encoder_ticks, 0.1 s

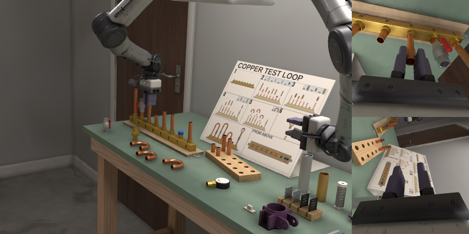R joints -30 52 -34 94 146 -67 -55, 104 -245 233, 0 100 -1, 0 1 100, 27. L joints -41 25 27 95 -141 68 156, 104 538 134, 0 0 -100, 1 100 0, 18. Torso joints 724. Base. Camera -902 -1077 586, 56 79 -26, 82 -57 5
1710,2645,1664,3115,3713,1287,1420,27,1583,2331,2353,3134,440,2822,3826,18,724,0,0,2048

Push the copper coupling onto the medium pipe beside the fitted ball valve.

1710,2645,1664,3115,3714,1287,1420,26,1584,2330,2352,3132,440,2820,3826,31,724,0,0,2048
